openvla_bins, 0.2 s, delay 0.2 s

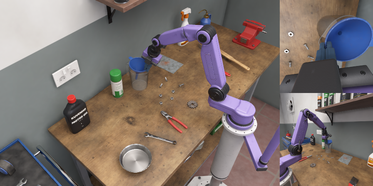R 41 -139 1452, -23 56 79, -83 -54 15, 5. Camera 1101, -3 -70 -71

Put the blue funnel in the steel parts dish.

130 118 111 128 128 128 0
